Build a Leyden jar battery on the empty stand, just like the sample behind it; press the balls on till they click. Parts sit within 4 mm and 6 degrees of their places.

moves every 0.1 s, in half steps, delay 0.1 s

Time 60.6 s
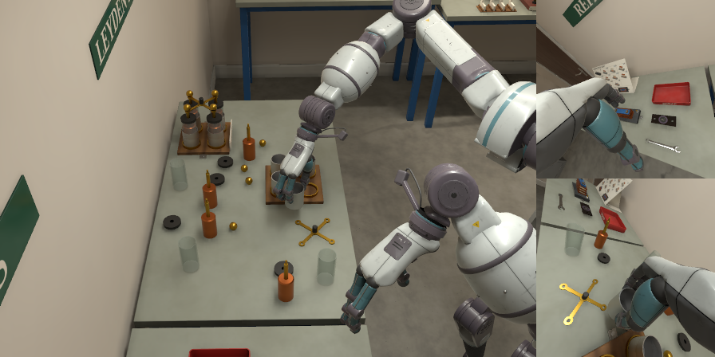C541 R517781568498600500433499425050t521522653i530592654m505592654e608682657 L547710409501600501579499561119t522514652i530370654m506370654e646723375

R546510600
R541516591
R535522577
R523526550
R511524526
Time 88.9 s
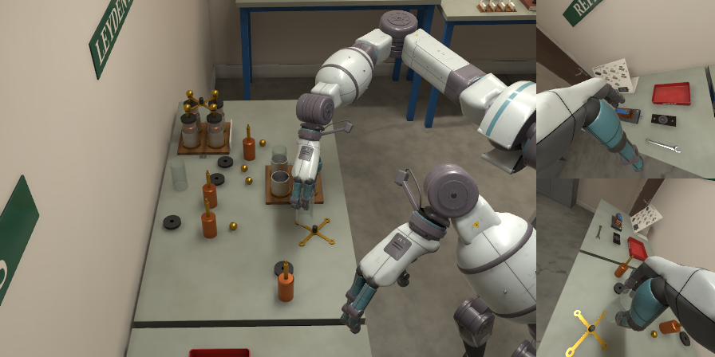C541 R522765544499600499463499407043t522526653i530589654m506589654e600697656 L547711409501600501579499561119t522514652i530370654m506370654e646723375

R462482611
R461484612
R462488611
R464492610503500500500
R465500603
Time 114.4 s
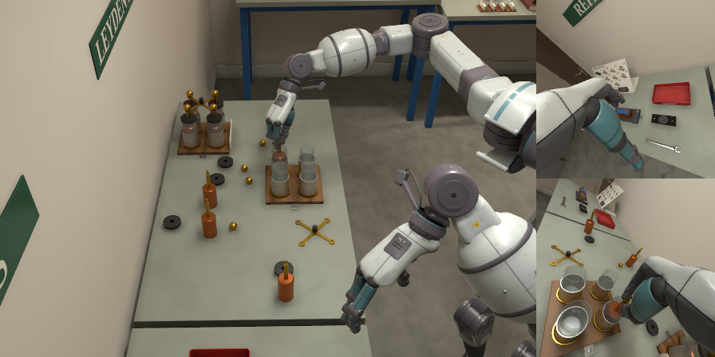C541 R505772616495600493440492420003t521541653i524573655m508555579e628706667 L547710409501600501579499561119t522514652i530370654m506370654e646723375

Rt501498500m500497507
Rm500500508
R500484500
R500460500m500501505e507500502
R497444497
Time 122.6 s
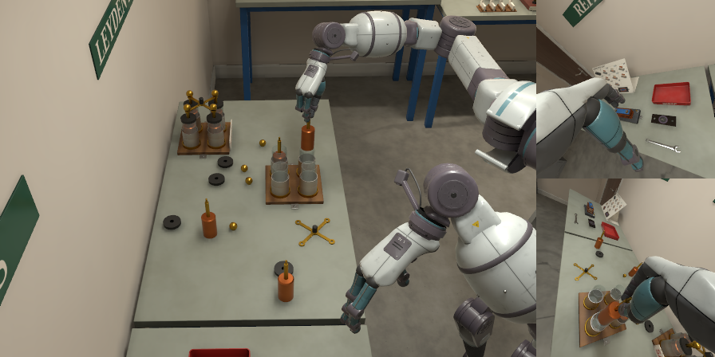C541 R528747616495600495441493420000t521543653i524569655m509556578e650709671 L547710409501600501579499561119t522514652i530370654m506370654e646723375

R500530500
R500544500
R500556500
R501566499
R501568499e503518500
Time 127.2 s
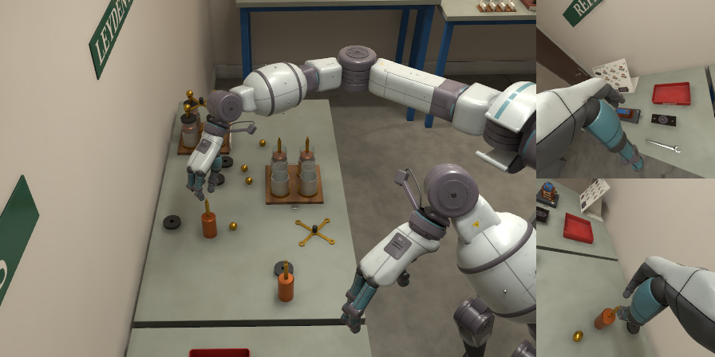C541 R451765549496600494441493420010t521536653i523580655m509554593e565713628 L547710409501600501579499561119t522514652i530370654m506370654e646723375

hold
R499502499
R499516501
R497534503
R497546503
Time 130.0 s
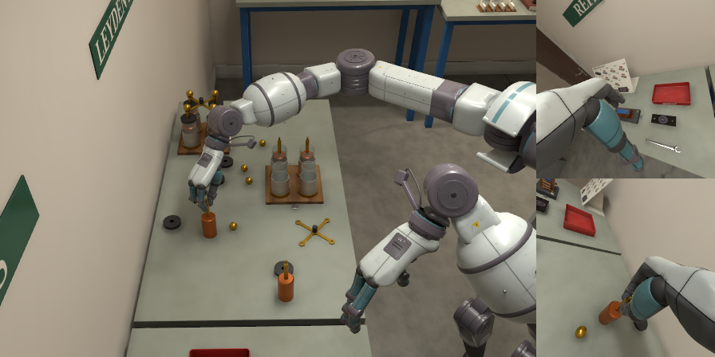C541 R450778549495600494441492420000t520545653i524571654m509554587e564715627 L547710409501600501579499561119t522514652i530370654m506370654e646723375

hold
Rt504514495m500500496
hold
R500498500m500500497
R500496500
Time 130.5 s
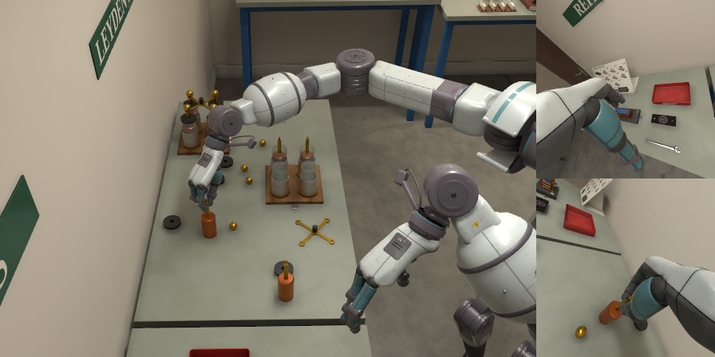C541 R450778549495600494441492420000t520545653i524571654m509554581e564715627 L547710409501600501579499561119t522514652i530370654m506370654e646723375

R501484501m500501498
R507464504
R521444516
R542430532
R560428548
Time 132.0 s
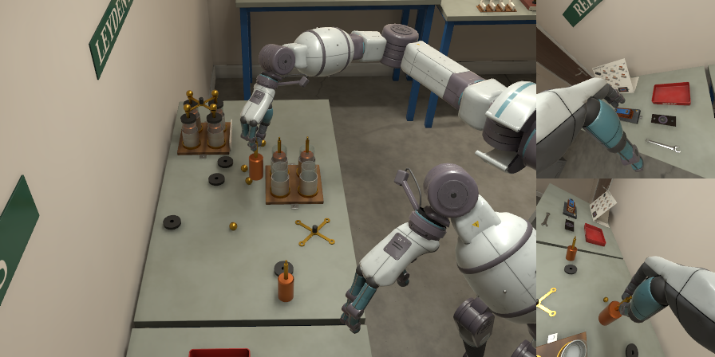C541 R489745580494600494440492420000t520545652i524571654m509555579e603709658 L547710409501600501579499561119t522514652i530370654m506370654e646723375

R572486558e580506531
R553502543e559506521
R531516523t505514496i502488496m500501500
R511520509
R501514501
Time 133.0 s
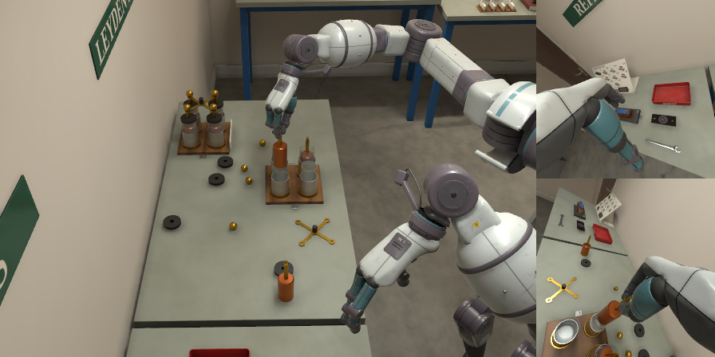C541 R505745593495600494440492420000t522545653i524572654m509556579e621709666 L547710409501600501579499561119t522514652i530370654m506370654e646723375

hold
hold
R501504499501500499500
R501510499
R501516499503500500500
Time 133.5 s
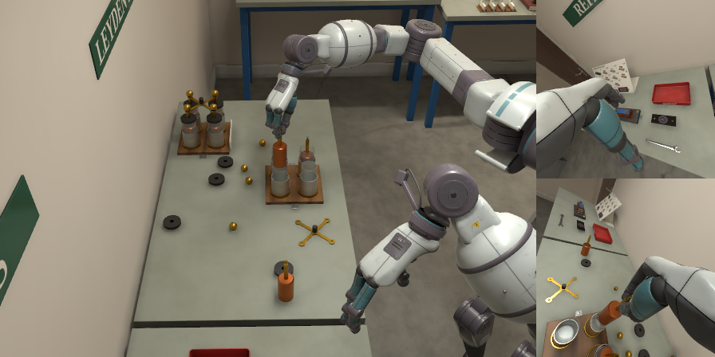C541 R505745593495600494440493420000t522545653i524572654m509556579e621709666 L547710409501600501579499561119t522514652i530370654m506370654e646723375

R500520500
R500530500
R500542500
R500556500
R500566500e504506501
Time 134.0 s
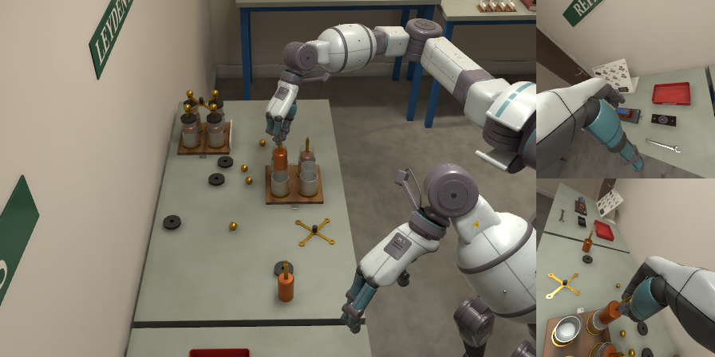C541 R505752593495600496440494420000t522545653i524572654m509556579e622709666 L547710409501600501579499561119t522514652i530370654m506370654e646723375

R500570500e500508500
R500566500e500510500
R500552500
R500538500t502511497i501490497
R501524499t501504499i501497499
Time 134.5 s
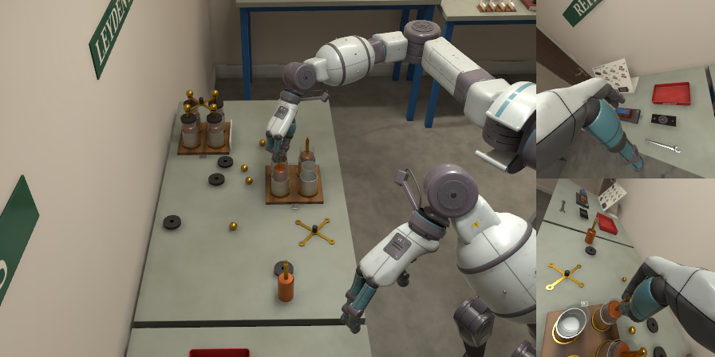C541 R505769593495600496440494420000t522545653i524572654m509556579e622710666 L547711409501600501579499561119t522514652i530370654m506370654e646723375

R500512500t500499500i500501500
hold
R501500501t500499500
Ri500501500
Rt501497500i500503500
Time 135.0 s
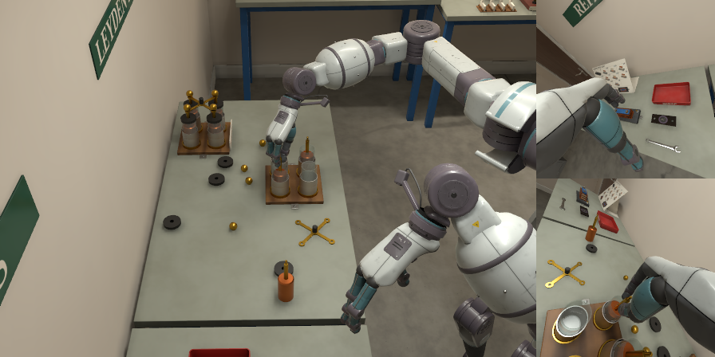C541 R505772593495600496440494420002t521543653i524573655m509556579e622710666 L547710409501600501579499561119t522514652i530370654m506370654e646723375

Rt500494500i499506500m500499503
Rt500494500m500499504
Ri499503500m500499509
R500486500m500500505
R500460500
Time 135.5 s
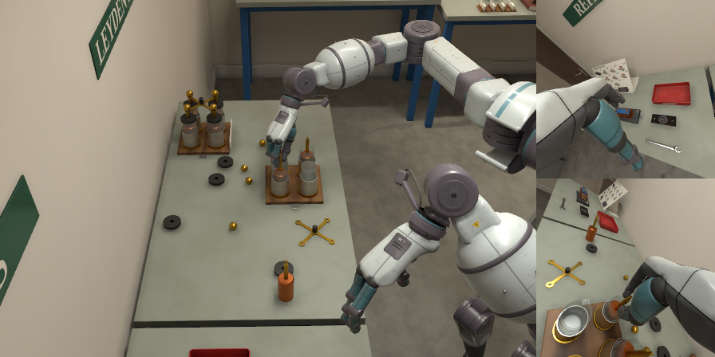C541 R505772593495600496440494420010t521537653i523579655m509555584e622710666 L547710409501600501579499561119t522514652i530370654m506370654e646723375

R500442494m500500503
R499434484
R501444458e480500494
R501456426m499500503
R501470400
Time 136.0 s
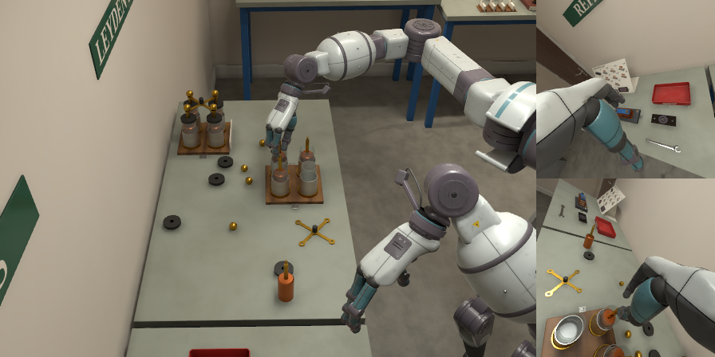C541 R506759590495600496440494420010t521537653i523579655m509555589e621709665 L547710409501600501579499561119t522514652i530370654m506370654e646723375

R501480391499500499500m500500503
R502488387m500500502
R502494387e441504476
R502498387
R501500388
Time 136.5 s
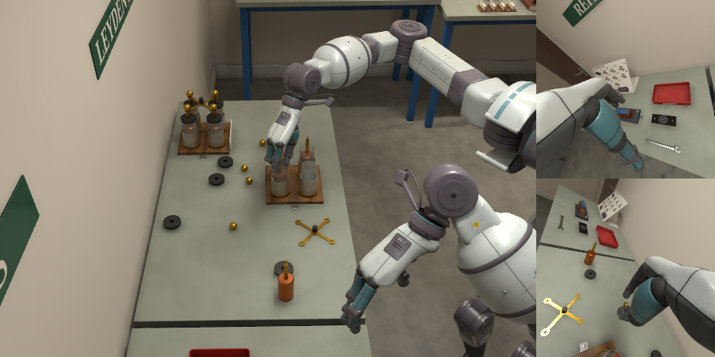C541 R506754562496600495440494420010t521537653i523579655m508554593e607708660 L547710409501600501579499561119t522514652i530370654m506370654e646723375

R502502387
R502504387499500501500
R502506387
R502508387
R502510387
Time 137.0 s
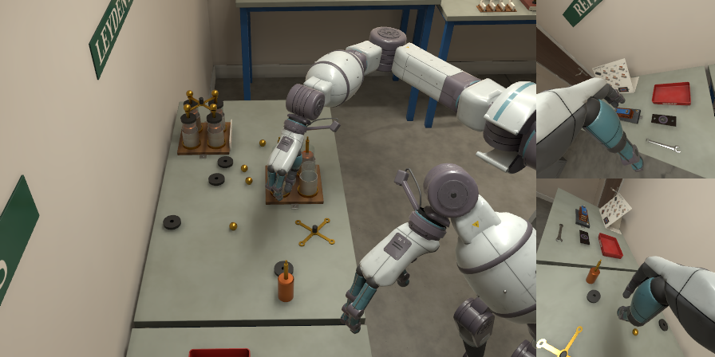C541 R506755533496600495440493420010t521537653i523579655m508554593e589709650 L547710409501600500579499561119t522514652i530370654m506370654e646723375

R501514388
R502516390
R502518390
R502522395e435510432
R502526407499500501500
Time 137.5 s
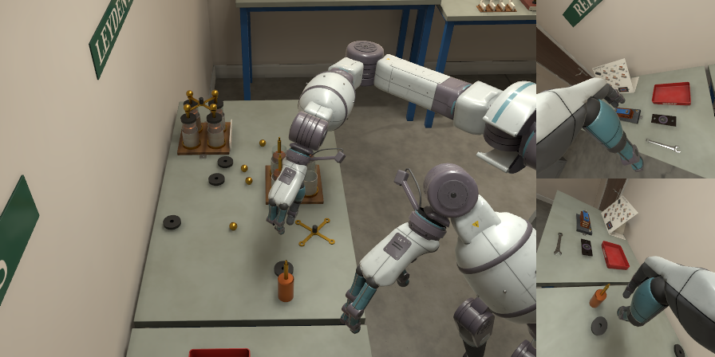C541 R507759504496600495440493420010t521537653i523579655m508554593e569713633 L547710409501600500579499561119t522514652i530370654m506370654e646723375

R500526431
R502526459
R502518482
hold
R500502500
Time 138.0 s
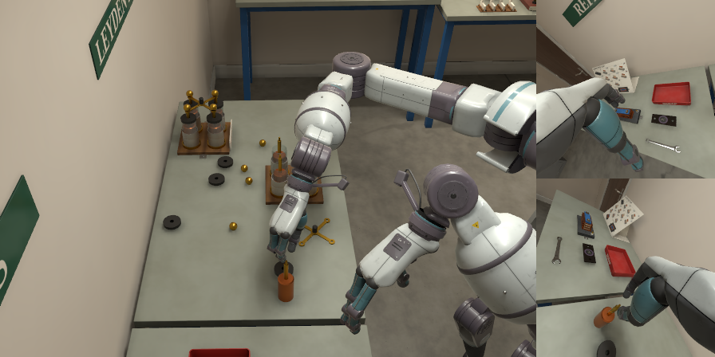C541 R507765489495600495440493420010t521537653i523579655m508554593e560715622 L547711409501600501579499561119t522514652i530370654m506370654e646723375

hold
hold
R497512500
R497528500497500500500
R497542500
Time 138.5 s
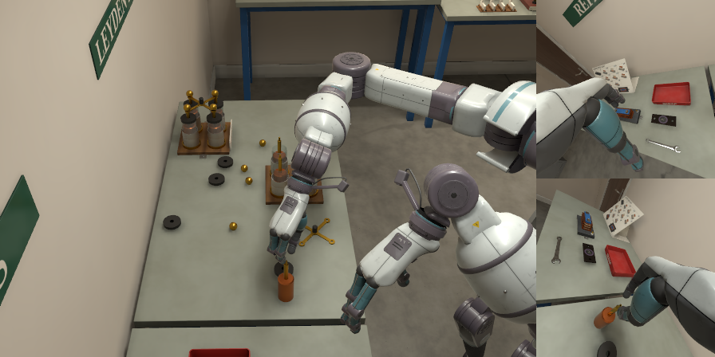C541 R507767488495600494440492420010t521537653i523579655m508554593e560715622 L547710409501600501579499561119t522514652i530370654m506370654e646723375

R497546500
R500544500
R500534500
R503522500
R500510500
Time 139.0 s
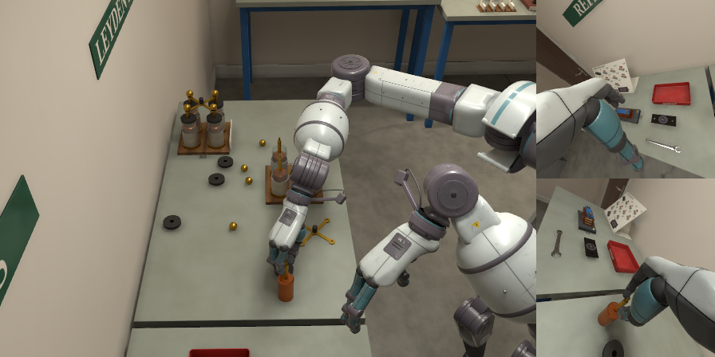C541 R506777488495600493440492420010t521537653i523579655m508554593e560718622 L547711409501600501579499561119t522514652i530370654m506370654e646723375

R500504500
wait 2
Ri500501500
Rt500503500i500497500
Rt500504500
R500498500501500501500t500504500i501496500
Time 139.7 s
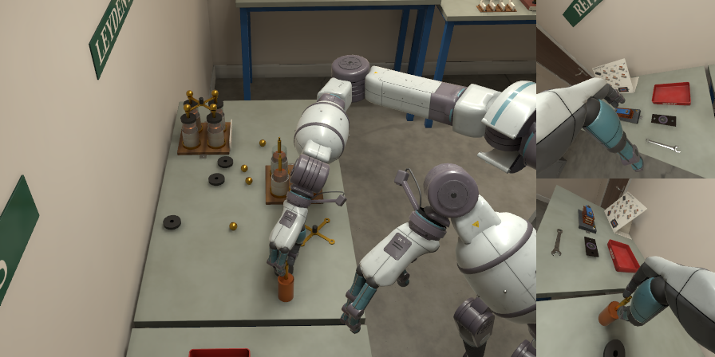C541 R507778488495600493440492420008t522538653i523579655m508554593e560718622 L547710409501600501579499561119t522514652i530370654m506370654e646723375

Rt500504500i501496500
Rt500504500i501496500
Rt500504500i500496500
R500502500t500504500i500496500
Rt500501499i500498499
Rt500507498i501493498m500500497
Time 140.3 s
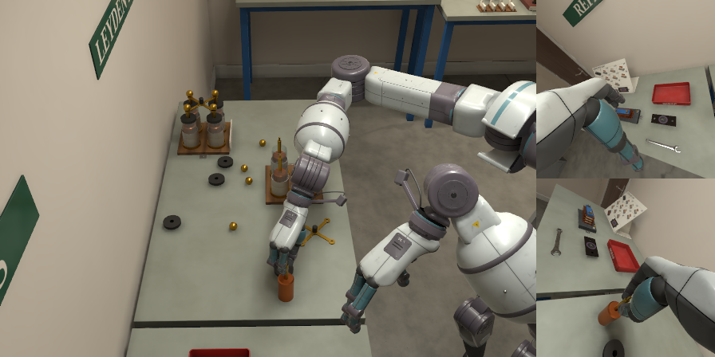C541 R506777488494600494440492420000t522544653i524573655m508554593e560718622 L547710409501600501579499561119t522514652i530370654m506370654e646723375

Rt501512496i502488496m500499496
R500498500t501514495i502487495
R499492501t501514495i502486495m500500496
R500476506m500500496
R504460516m500500496
R510446543t502514496m500500496
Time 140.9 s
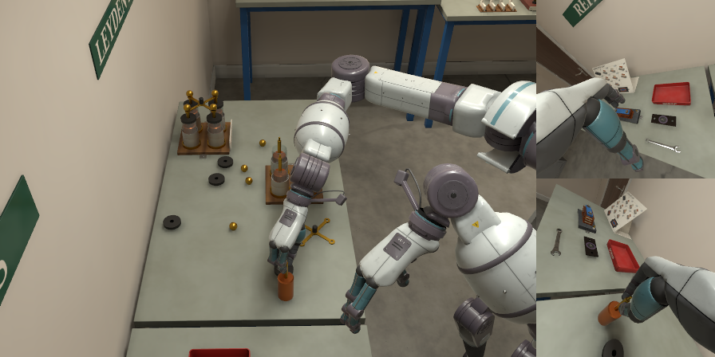C541 R506776489495600494440492420000t521545652i524572654m508554587e560718622 L547711409501600501579499561119t522514652i530370654m506370654e646723375

R514440570
R518442588m500500496
R521448597
R521454599m500500497
R519458601m500501498
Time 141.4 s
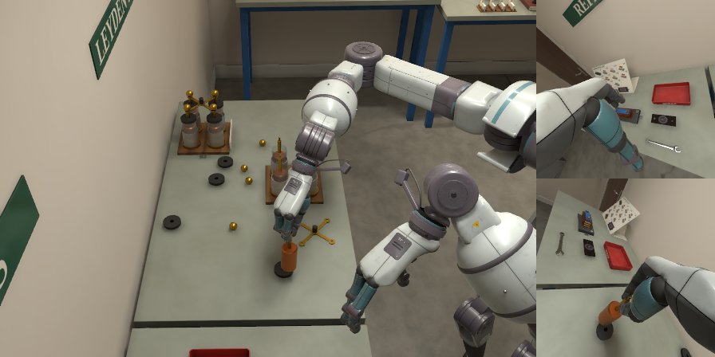C541 R510762506494600493440491420000t521545653i524572654m509554581e572712636 L547710409501600501579499561119t522514652i530370654m506370654e646723375

R521460602e579486565
R522462604e584494561
R522466604
R522468604m500501499
R521470605
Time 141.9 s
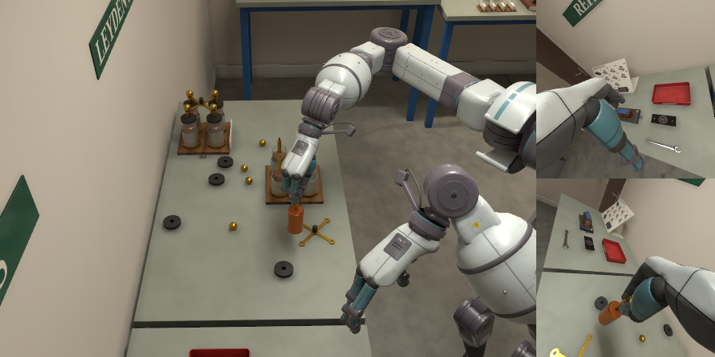C541 R515752532494600493440491420000t521545653i524572654m509555580e593709653 L547710409501600501579499561119t522514652i530370654m506370654e646723375

R521470605
R522472607e584504536
R522474607
R521474608
R521478608
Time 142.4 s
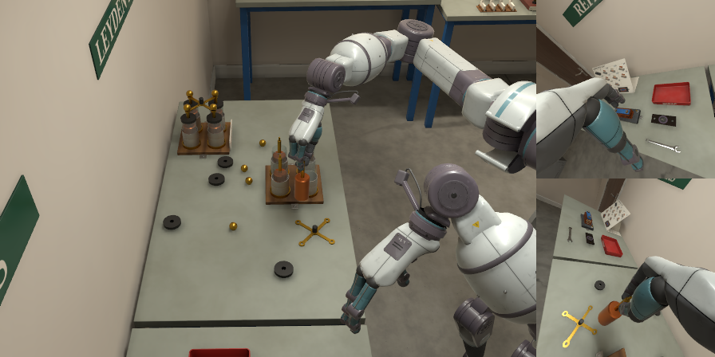C541 R521745558494600493440491420000t521545653i524572654m509556579e616708664 L547710409501600501579499561119t522514652i530370654m506370654e646723375

R521480608e579512521
R522484607e570516516
R519492598e561514511
R517502584e552510508
R512512555
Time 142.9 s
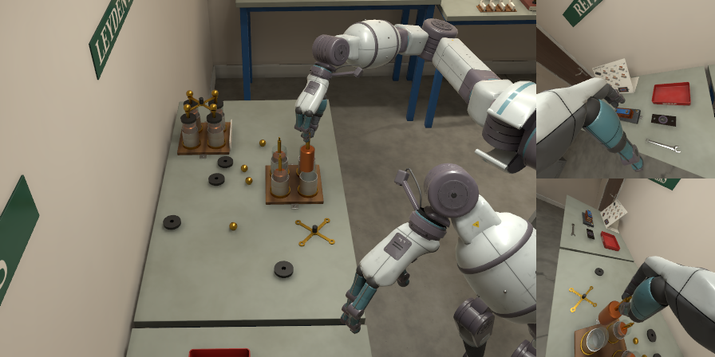C541 R527741585494600493440491420000t521545653i524572654m509556579e636711669 L547710409501600501579499561119t522514652i530370654m506370654e646723375

R505518528
R501516510
R500512503
R500504500501500499500
R500502500
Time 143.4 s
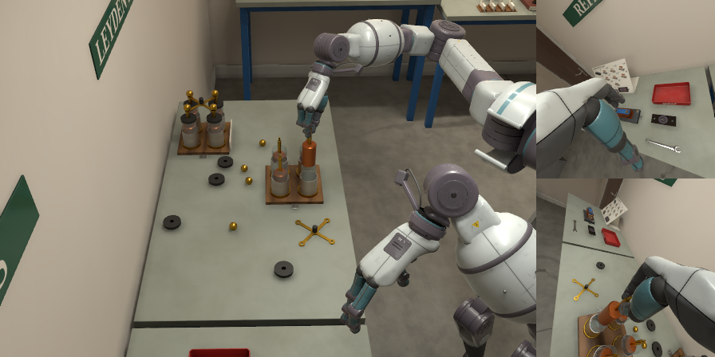C541 R528745593495600493440492420000t521545653i524572654m509556579e642712670 L547711409501600501579499561119t522514652i530370654m506370654e646723375

R500500500
hold
hold
R501502499
R504504499
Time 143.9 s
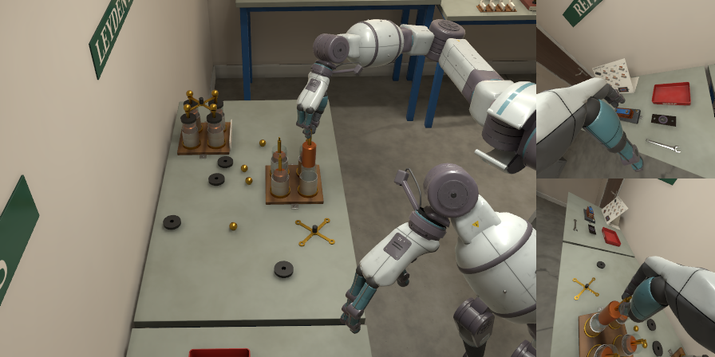C541 R528745593495600494440492420000t521545653i524572654m509556579e641712670 L547710409501600501579499561119t522514652i530370654m506370654e646723375

R503506500
R501506501
R500512500
R500518500
R500530500
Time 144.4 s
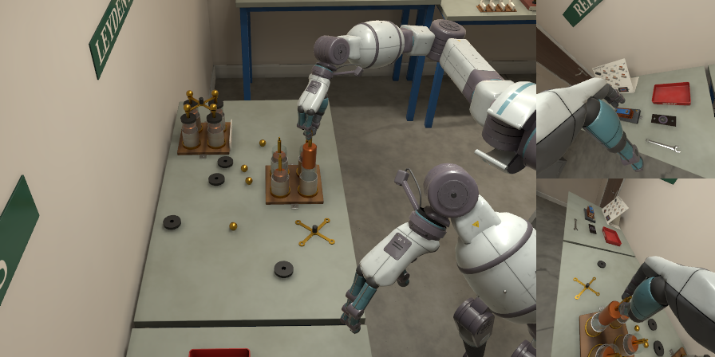C541 R529747593495600494440492420000t521545653i524572654m509556579e642712670 L547710409501600501579499561119t522514652i530370654m506370654e646723375

R500542500
R500556500e501510499
R500566500e503512500
R500568500500500500500e503510500
R500564500e503504500
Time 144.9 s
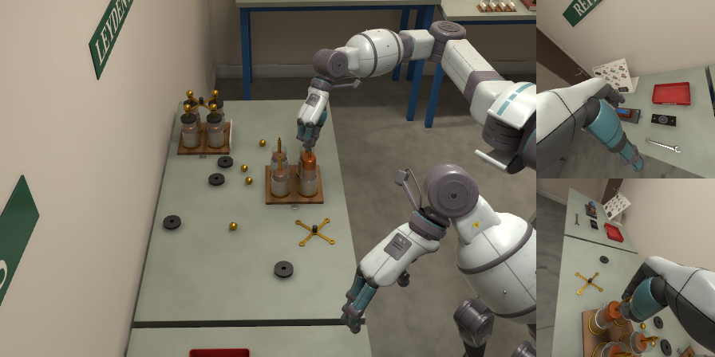C541 R528759593496600494440493420000t521545653i524572654m509556579e643714670 L547711409501600501579499561119t522514652i530370654m506370654e646723375

R503556500e499504499
R501538499t502510497i502490497e499508499
R500522500t501503499i501496499e500504500
R500512500t500499500i500501500
R500504500
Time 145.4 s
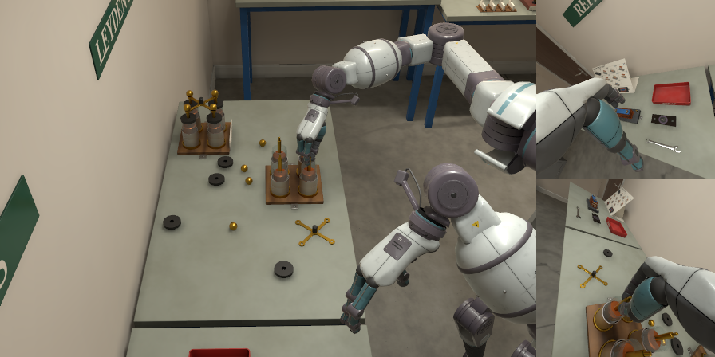C541 R529772593496600494440493420000t522545653i525572655m509556579e643715670 L547711409501600501579499561119t522514652i530370654m506370654e646723375

hold
R500500500t500499500i500501500
Rt500497500i499503500
Rt500493500i499506500m500499503
Rm500499504
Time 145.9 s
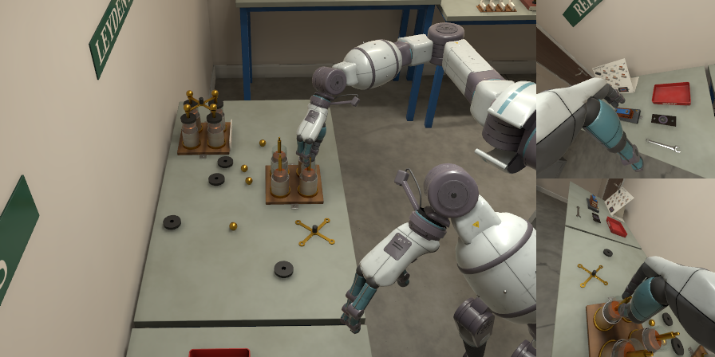C541 R528772593495600494440493420004t521542653i524575655m509556579e643715670 L547710409501600501579499561119t522514652i530370654m506370654e646723375

Rt500496500i500503500m500499509
R500488500m500500505
R500472500m500500503
R500456500m500500503
R500448500
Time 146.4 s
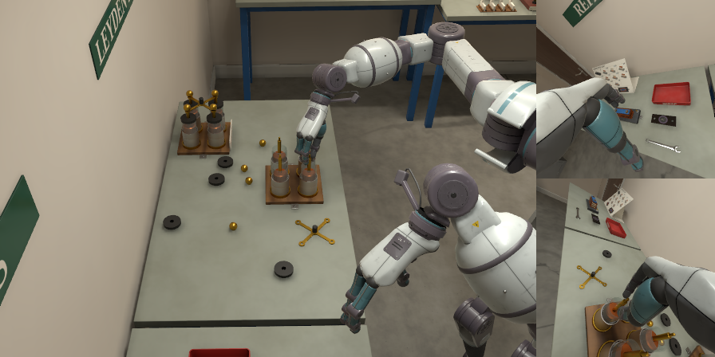C541 R528769593495600494440493420010t521537653i524580655m509555586e643714670 L547710409501600501579499561119t522514652i530370654m506370654e646723375

R500458500
R500478500m500500503
R500496500
Rm500500503
Rm500500502
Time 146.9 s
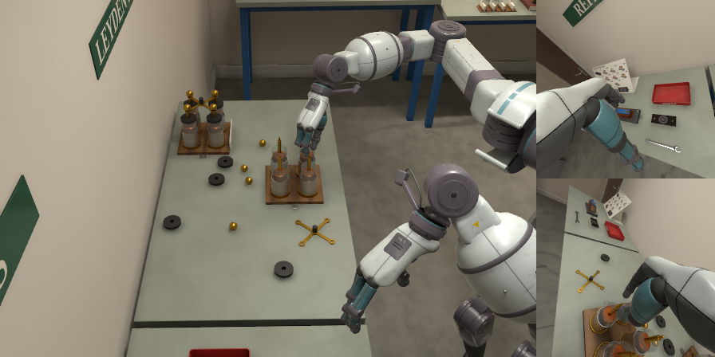C541 R529762593495600494440493420010t521537653i524580655m509554591e643713670 L547710409501600501579499561119t522514652i530370654m506370654e646723375

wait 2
Rt500494502i499509502m500501506
Rt500478504i500521503m499505527
Rt500464502i503539501m497532552
Rt501462498i505537498m497561554
Rt501470495i506528495m497569532
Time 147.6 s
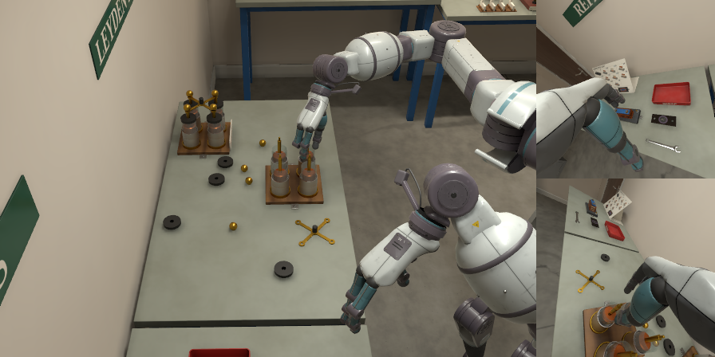C541 R529762593495600494440493420045t521516657i524602658m507560622e643713670 L547710409501600501579499561119t522514652i530370654m506370654e646723375

Ri504513497m501538509
Rt500492498m501521499
hold
hold
hold
